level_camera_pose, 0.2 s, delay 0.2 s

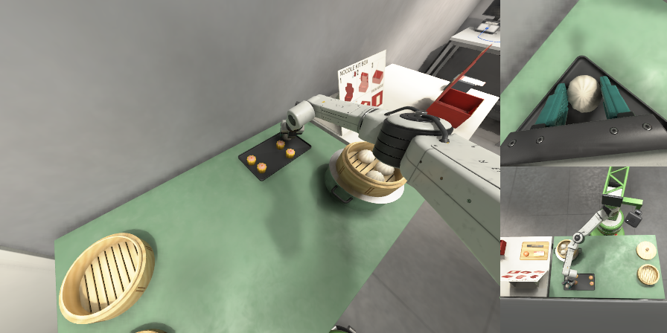R 186 552 634, 3 85 53, 100 0 -5, 50. Base. Head -24 52. Camera 577, 0 79 61, 100 0 0
R546638408503585553600500495050 B500500500 E500500

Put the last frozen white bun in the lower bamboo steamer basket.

R546638408503585553600500495051 E501500
